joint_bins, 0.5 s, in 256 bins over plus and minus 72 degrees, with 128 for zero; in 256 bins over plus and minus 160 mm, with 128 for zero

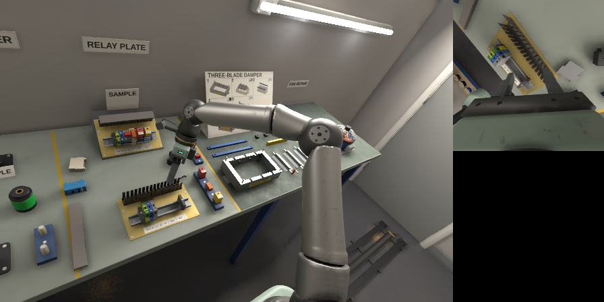R joints 32 48 57 88 -19 70 -29, 561 101 94, -22 31 -92, 75 -55 -36, 62. Torso joints 475. Camera 95 368 696, 54 -55 -64, -51 -82 26

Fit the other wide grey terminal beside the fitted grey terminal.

96 140 97 86 117 166 169 152 128
